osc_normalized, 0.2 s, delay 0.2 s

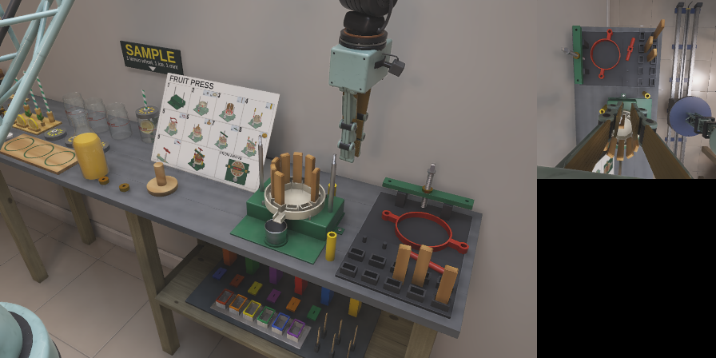R 752 -344 261, 1 1 -100, -99 11 -1, 20. Camera -55 -586 737, 72 41 -56, 48 -88 -2

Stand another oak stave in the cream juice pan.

[-0.146, -0.259, -0.018, 0.002, -0.007, 0.097, 0.77]
